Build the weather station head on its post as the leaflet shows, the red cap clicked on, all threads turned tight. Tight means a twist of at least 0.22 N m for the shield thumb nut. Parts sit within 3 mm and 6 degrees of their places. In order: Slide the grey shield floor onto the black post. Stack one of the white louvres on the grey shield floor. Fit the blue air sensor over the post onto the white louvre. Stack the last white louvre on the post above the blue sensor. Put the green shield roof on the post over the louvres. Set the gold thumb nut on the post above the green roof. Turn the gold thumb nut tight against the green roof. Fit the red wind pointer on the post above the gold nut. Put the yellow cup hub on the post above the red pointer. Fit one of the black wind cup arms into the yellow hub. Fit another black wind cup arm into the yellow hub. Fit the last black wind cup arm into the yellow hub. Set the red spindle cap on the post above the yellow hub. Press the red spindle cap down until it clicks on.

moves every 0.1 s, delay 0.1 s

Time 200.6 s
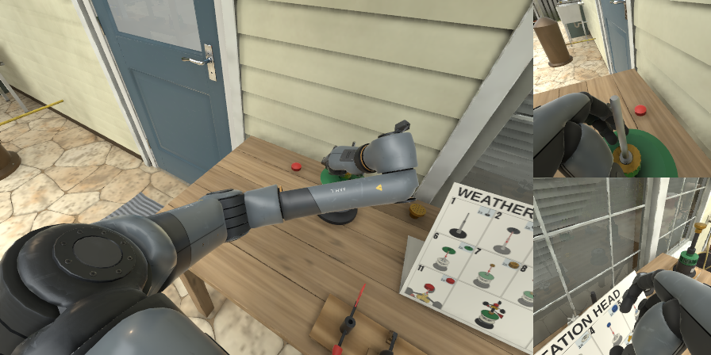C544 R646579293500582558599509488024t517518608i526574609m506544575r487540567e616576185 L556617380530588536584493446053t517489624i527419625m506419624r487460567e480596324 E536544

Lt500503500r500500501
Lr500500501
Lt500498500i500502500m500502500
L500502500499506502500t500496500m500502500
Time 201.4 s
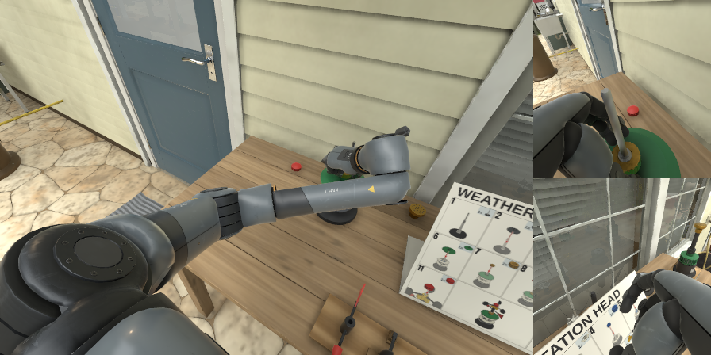C544 R646579293500582558599509488024t517518608i526574609m506544575r487540567e616576185 L556619380530591529574498432046t517484623i526422625m506421624r487460567e477596325 E536544

L500502500500504502500t500501500
hold
hold
L500499500500499499500t500498500i500502500m500502500
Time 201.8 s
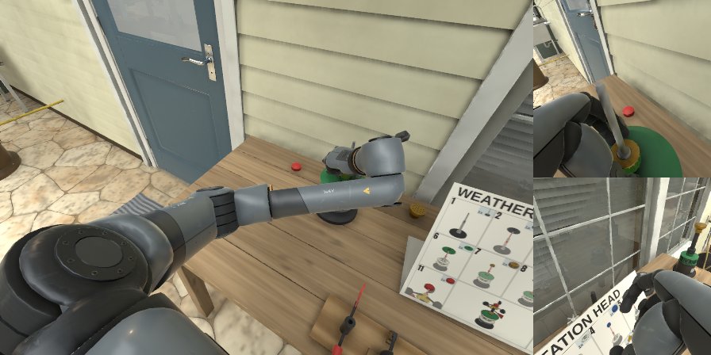C544 R646579293500582558599509488024t517518608i526574609m506544575r487540567e616576185 L556620380529592527569500428046t517484624i526422625m506422624r487460567e475596325 E536544

Lt500495500i500505500m500505500
L500499500
Lt500495500i500505500m500505500
Lt500496500i500505500m500505500
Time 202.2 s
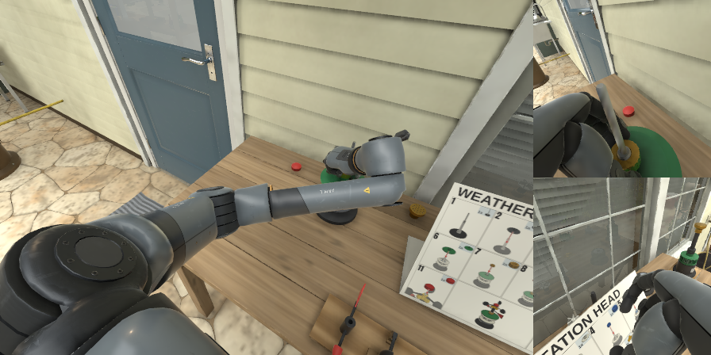C544 R646579293500582558599509488024t517518608i526574609m506544575r487540567e616576185 L556619380530591528570499429037t517480624i526427625m506426624r487460567e475596325 E536544

Lt500496500i500505500m500505500
Lt500499500i500505500m500505500
Lt500501500i500505500m500505500
L500500500500501500500t500492498i500503499m500503499
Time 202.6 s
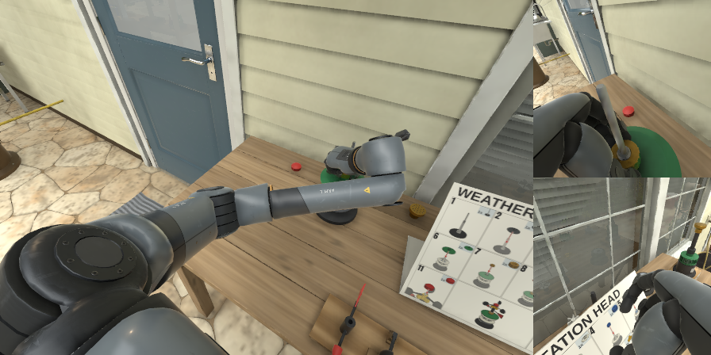C544 R646579293500582558599509488024t517518608i526574609m506544575r487540567e616576185 L556619380530591528570499429031t517478624i525431625m506431625r487460567e475596325 E536544

L500500500500508500500t502476493i499509497m500509496r500500497
L500500500500516500500t504463487i499515495m500514494
L499499501501519499500t504463485i499518494m500516493r500500497
L499499502501518499500t504463486i498519494m500517493r500500497e476497506
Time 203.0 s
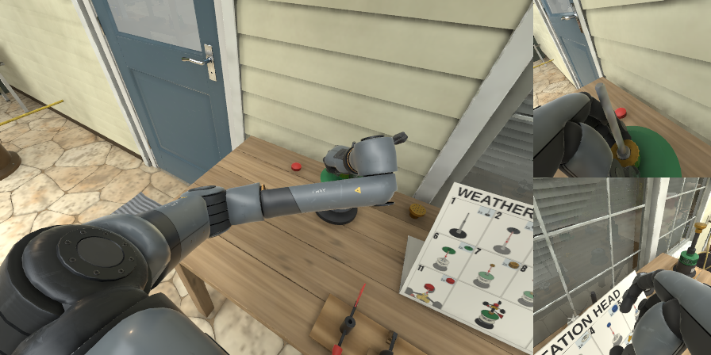C544 R646579293499582558599509488024t517518608i526574609m506544575r487540567e616576185 L556620380533591523558499419026t517475623i525432624m506433624r487460564e471596326 E536544

L500499502500511500500t504464485i498520494r500500497
L500499501500504500500m500517493r500500497
Lt504463485r500500497
hold
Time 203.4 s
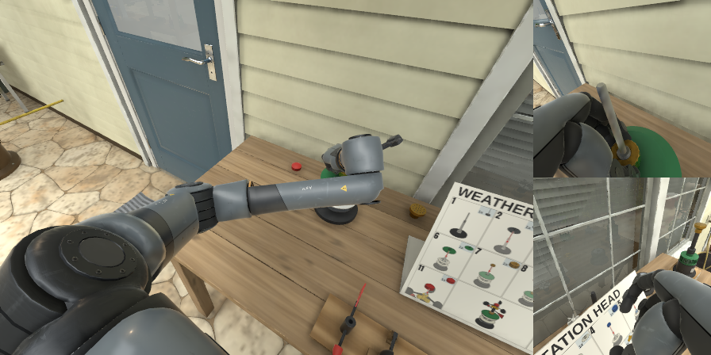C544 R646579293500582558599509488024t517518608i526574609m506544575r487540567e617576185 L556619380537591519547499412026t517475623i525432625m506433624r487460561e464595327 E536544

L500499501500501500500r500499497
L500499501500508500500
L500499501500516500500
L500499502500519500500r500499499
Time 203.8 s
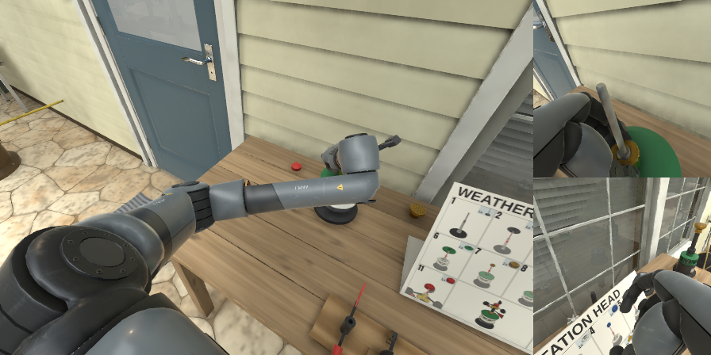C544 R646579293500582558599509488024t517518608i526574609m506544575r487540567e616576185 L556619380538591516539499408026t517475623i525432625m506433624r487459558e463595328 E536544

L500499502500518499500
L501499501500512499500
hold
hold
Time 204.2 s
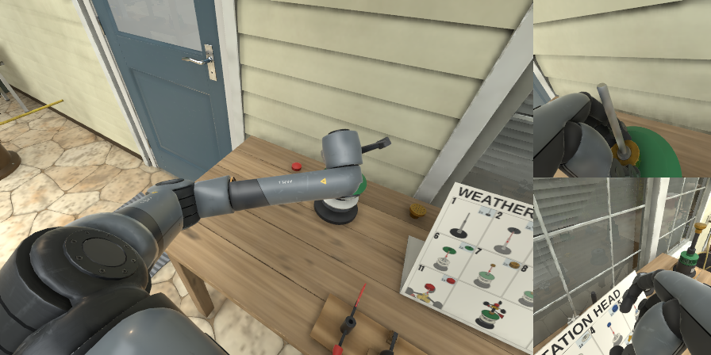C544 R646579293500582558599509488024t517518608i526574609m506544575r487540567e617576185 L556619381541591507520499402026t517475623i525432625m506434624r487458557e456594328 E536544

L500499501501508500500
L500499502501516500500e484492503
L500499502500520500500
L501499502500519500500
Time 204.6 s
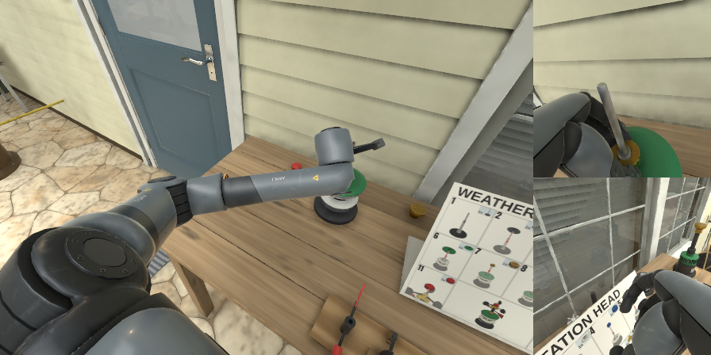C544 R646579293500582558599509488024t517518608i526574609m506544575r487540567e616576185 L556619381541591504509500400026t518475623i525433625m506434624r487458557e452592329 E536544

L501499501500512500500
hold
Lt500462484m500514494r500499499
hold
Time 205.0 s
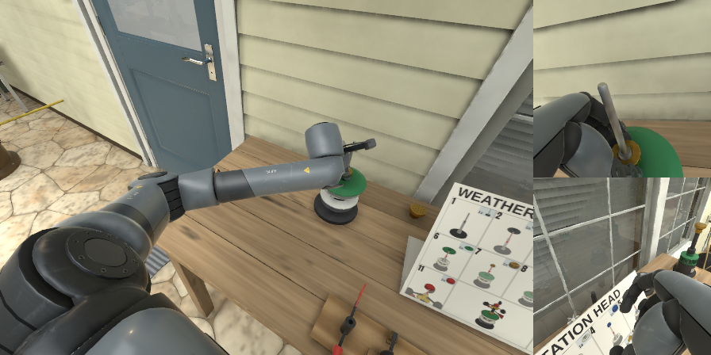C544 R646579293500582558599509488024t517518608i526574609m506544575r487540567e617576185 L556619381541591497491500400026t519476624i525433625m506435623r487458557e448590329 E536544

L501498500500502499500
L501499501500509499500
L500499502500515500500
L500499502500511500500
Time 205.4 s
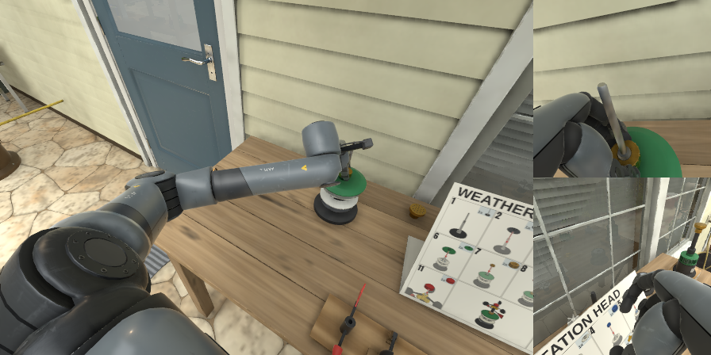C544 R646579293500582558599509488024t517518608i526574609m506544575r487540567e617576185 L556619381541591493483500401026t517475623i525433625m506434624r486457556e447590330 E536544

L500499501
hold
L500499501500501500500
hold
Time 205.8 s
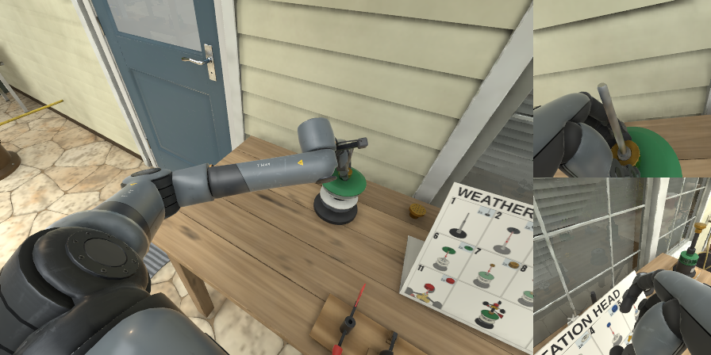C544 R646579293500582558599509488024t517518608i526574609m506544575r487540567e616576185 L556619381541591490477500403026t517475623i525433625m506434624r486457556e446589330 E536544

hold
L500499501501508500500
L501499501501516500500
L501499501500520500500
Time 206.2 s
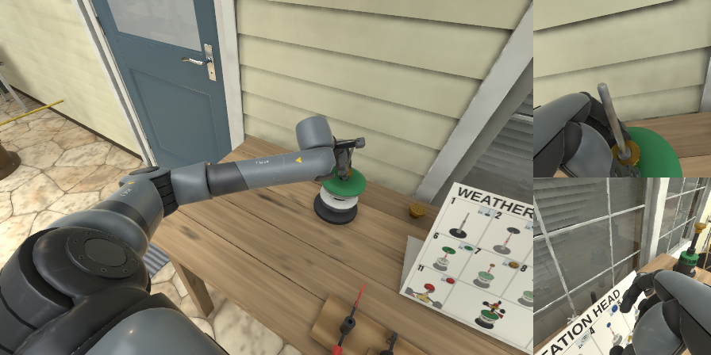C544 R646579293500582558599509488024t517518608i526574609m506544575r487540567e616576185 L556619381539591488469500405026t517475623i525433625m506434624r486457556e445588330 E536544

L502499501500519500500
L502498500500512499500
L502498499500505499500t499462484m500512495
hold
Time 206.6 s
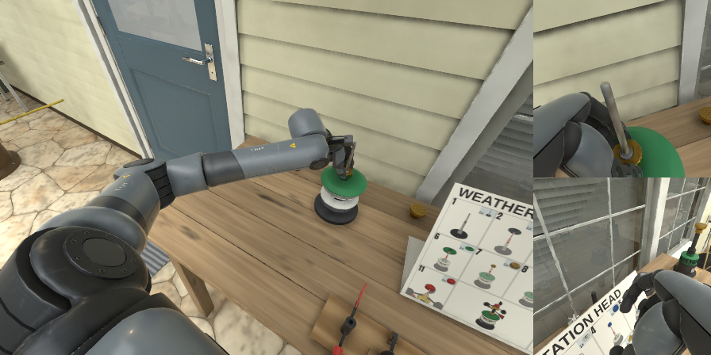C544 R646579293500582558599509488024t517518608i526574609m506544575r487540567e617576185 L556619381536591480451500413025t520476624i525432625m506436623r486457556e444584332 E536544

R501500498 L502498498500502500500
hold
Lt499471490i499515495m500509497
Lt499490498i500505499m500503499
Lt500501500i500499500m500499500
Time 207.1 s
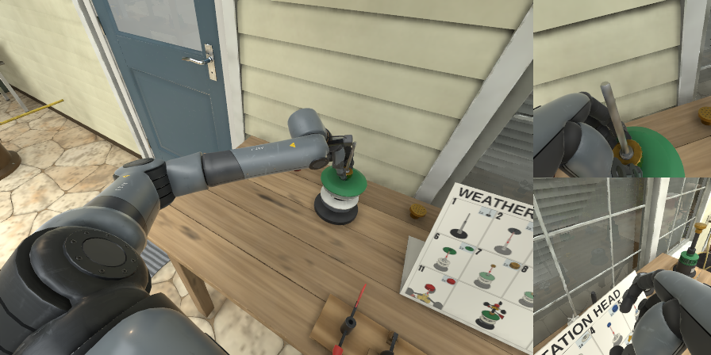C544 R646579293500582558599509488024t517518608i526574609m506544575r487540567e617576185 L556619381536591480451501413025t520476624i525432625m506436623r486457556e444584332 E536544

R500500500 Lt500501500i500499500m500499500
Lt499501500i500498500m500498500
Lt500501500i500498500m500498500
Lt500505499i500495500m500495500r500501502
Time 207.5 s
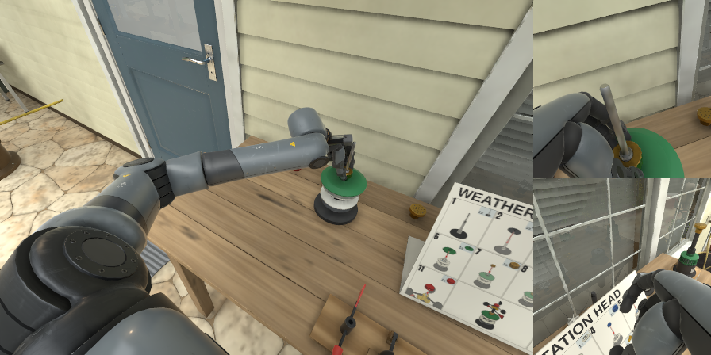C544 R646579293500582558599509488024t517518608i526574609m506544575r487540567e617576185 L556619381536591480450501414031t520479624i526430625m506433624r486457556e444584332 E536544

L500501499t499509499i501491500m500489500r500501505
Lt498506500i501494500m500487501r500501506
R499500501 L498501501t498502500m500493501r500501505
Lt498499500r500501505
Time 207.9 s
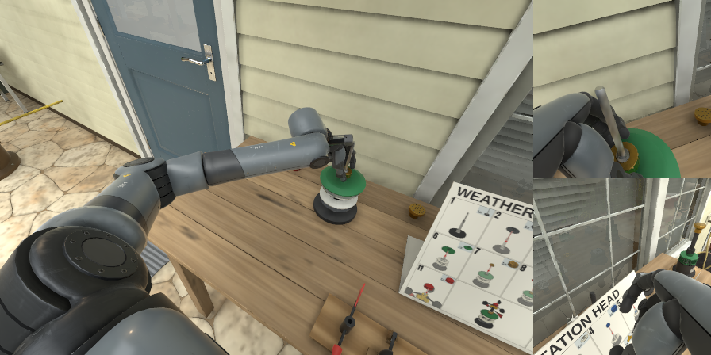C544 R646579293500582558599509488024t517518608i526574609m506544575r487540567e616576185 L557619381536591480449501414044t519485623i526424625m506426624r487458559e444584332 E536544

Lm500502500r500501504
Lr500501503
hold
R500499499 L501500499r500500501
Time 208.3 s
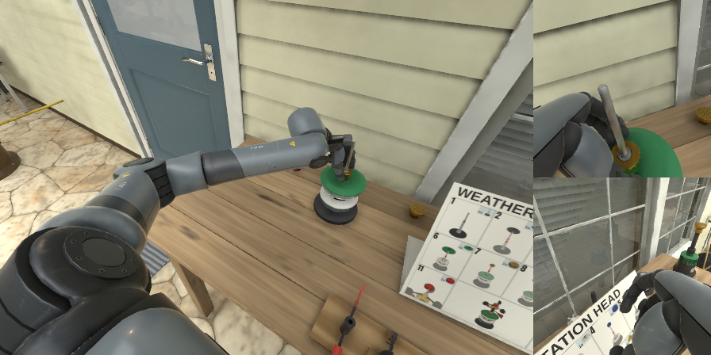C544 R646579293500582558599509488024t517518608i526574609m506544575r487540567e616576185 L556619381536591479449501414046t517485623i526422625m506422625r487460566e444584332 E536544

hold
E498500
E481500
E452500
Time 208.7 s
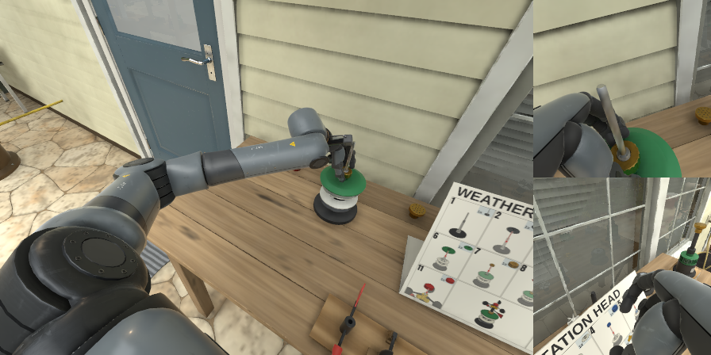C544 R646579293499582558599509488024t517518608i526574609m506544575r487540567e617576186 L556619381536591479450501414046t517485623i526422625m506422625r487460566e444584332 E536544

R500500500 E420500
E401500
E402499
E424499
